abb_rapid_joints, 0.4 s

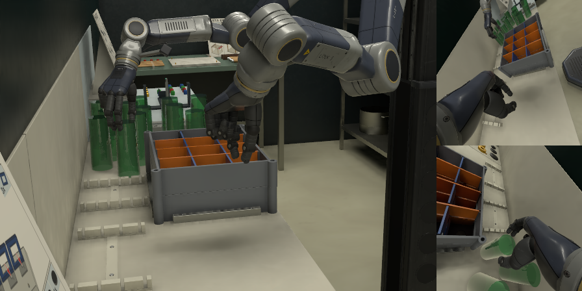R joints 2 55 -21 36 47 -66 -57, 656 -60 140, 0 0 -100, 50 87 0, 59, tips 15 9 125, 23 83 125, 6 83 125, -10 40 66, -22 39 59. L joints 53 49 -16 56 51 -109 -93, 465 456 192, 0 0 -100, -42 91 0, 5, tips 15 -32 124, 16 -61 125, 6 -43 74, -10 -40 66, -21 -39 60. Torso joints 722. Base. Camera 653 1382 475, -15 -95 -27, -99 17 -3
T_ROB_R: MoveAbsJ [2.0,55.1,-21.3,35.6,47.4,-66.2,-56.6], vmax, fine, tool0;
T_ROB_R: g_MoveTo 58.9;
T_ROB_R: Set_thumb [14.9,9.4,124.6];
T_ROB_R: Set_index [23.3,83.3,125.3];
T_ROB_R: Set_middle [6.1,83.4,125.3];
T_ROB_R: Set_ring [-10.2,40.1,65.9];
T_ROB_R: Set_little [-21.5,38.6,59.5];
T_ROB_L: MoveAbsJ [53.4,48.9,-16.3,56.0,50.9,-109.3,-93.4], vmax, fine, tool0;
T_ROB_L: g_MoveTo 5.4;
T_ROB_L: Set_thumb [15.1,-32.0,123.7];
T_ROB_L: Set_index [15.8,-61.4,125.1];
T_ROB_L: Set_middle [6.1,-43.5,73.9];
T_ROB_L: Set_ring [-10.0,-40.4,65.8];
T_ROB_L: Set_little [-21.4,-38.8,59.6];
Set_torso [722.3];
Set_base [0.0,0.0,0.0];

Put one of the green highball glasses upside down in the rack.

T_ROB_R: MoveAbsJ [1.6,54.7,-20.9,33.7,47.8,-64.3,-58.2], vmax, fine, tool0;
T_ROB_R: g_MoveTo 50.2;
T_ROB_R: Set_thumb [15.0,15.0,124.6];
T_ROB_R: Set_index [23.3,78.8,125.3];
T_ROB_R: Set_middle [6.1,78.6,125.3];
T_ROB_R: Set_ring [-10.3,40.2,65.7];
T_ROB_R: Set_little [-21.0,39.1,59.2];
T_ROB_L: g_MoveTo 5.1;
T_ROB_L: Set_thumb [15.1,-31.8,123.7];
T_ROB_L: Set_index [14.9,-60.4,124.9];
T_ROB_L: Set_middle [6.5,-43.5,73.4];
T_ROB_L: Set_ring [-10.0,-40.3,65.8];
T_ROB_L: Set_little [-21.4,-38.9,59.2];
Set_base [0.1,0.0,0.0];
